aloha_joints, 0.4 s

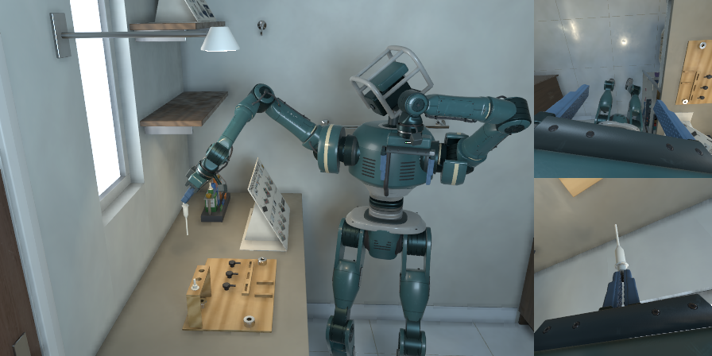R joints -16 132 -16 94 -89 58 -80, 393 -644 1102, 5 -60 -80, 100 8 0, 5. L joints 134 22 -103 88 -50 97 -116, 412 68 1260, 0 0 -100, 0 -100 0, 110. Torso joints 446. Base. Camera 1644 100 1683, -89 -32 -34, -33 94 -1
[2.331, 0.385, -1.791, 1.536, -0.877, 1.686, -2.026, 1.00, -0.276, 2.296, -0.287, 1.643, -1.549, 1.014, -1.399, 0.05, 0.446, 0.000, 0.000, 0.000]

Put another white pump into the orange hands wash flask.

[2.334, 0.387, -1.789, 1.542, -0.876, 1.686, -2.023, 1.00, -0.269, 2.297, -0.292, 1.648, -1.550, 1.013, -1.397, 0.00, 0.446, -0.044, 0.011, 0.000]
